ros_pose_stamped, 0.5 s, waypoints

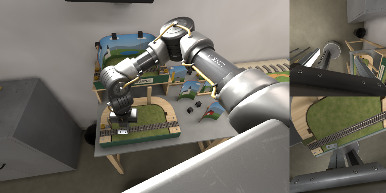R 422 -66 170, -1 0 -100, -42 -91 0, 1. L 330 401 498, 0 0 -100, 82 -57 0, 110. Base. Head -23 52. Camera 120 -29 768, 57 -24 -79, -39 -92 0
right_pose: {position: {x: 0.4219, y: -0.0657, z: 0.1698}, orientation: {x: 0.977, y: -0.215, z: -0.002, w: 0.002}}
right_gripper: {position: 0.0013}
left_pose: {position: {x: 0.3303, y: 0.4011, z: 0.4978}, orientation: {x: 0.887, y: 0.462, z: -0.001, w: 0.002}}
left_gripper: {position: 0.1100}
base: {forward: 0.0000, left: 0.0000, turn_left: 0.000}
head: {pan: -0.403, tilt: 0.907}

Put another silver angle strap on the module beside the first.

right_pose: {position: {x: 0.4407, y: 0.0226, z: 0.1620}, orientation: {x: 0.991, y: -0.134, z: -0.003, w: -0.001}}
right_gripper: {position: 0.0005}
left_pose: {position: {x: 0.3301, y: 0.4008, z: 0.4980}, orientation: {x: 0.887, y: 0.462, z: -0.001, w: 0.003}}
base: {forward: 0.0002, left: 0.0000, turn_left: 0.000}
head: {pan: -0.401, tilt: 0.907}
